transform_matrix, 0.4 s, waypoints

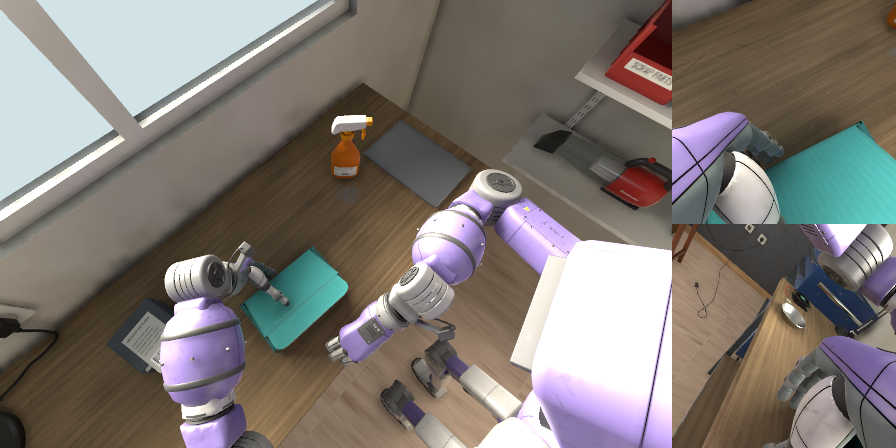R 349 139 908, 14 10 -98, 0 99 11, 44, tips 15 18 124, 21 76 125, 4 77 125, -13 77 122. L 549 194 899, -60 -34 -72, -78 8 62, 96, tips 15 12 123, 21 -105 124, 4 -107 126, -13 -107 122. Base. Camera 359 191 1577, 30 -27 -92, -64 -77 1
right matrix: -0.990 -0.002 0.140 0.349 0.013 0.994 0.104 0.139 -0.139 0.105 -0.985 0.908; gripper: 0.044; thumb: 0.015 0.018 0.124; index: 0.021 0.076 0.125; middle: 0.004 0.077 0.125; ring: -0.013 0.077 0.122
left matrix: 0.155 -0.781 -0.604 0.549 -0.935 0.081 -0.344 0.194 0.318 0.619 -0.718 0.899; gripper: 0.096; thumb: 0.015 0.012 0.123; index: 0.021 -0.105 0.124; middle: 0.004 -0.107 0.126; ring: -0.013 -0.107 0.122
base: 0.000 0.000 0.000

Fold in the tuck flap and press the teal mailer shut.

right matrix: -0.990 -0.002 0.140 0.349 0.013 0.994 0.105 0.139 -0.139 0.106 -0.985 0.908; gripper: 0.043; index: 0.021 0.076 0.126; middle: 0.004 0.076 0.125
left matrix: 0.074 -0.905 -0.420 0.537 -0.928 0.091 -0.361 0.195 0.365 0.416 -0.833 0.884; thumb: 0.015 0.013 0.124; index: 0.021 -0.106 0.124
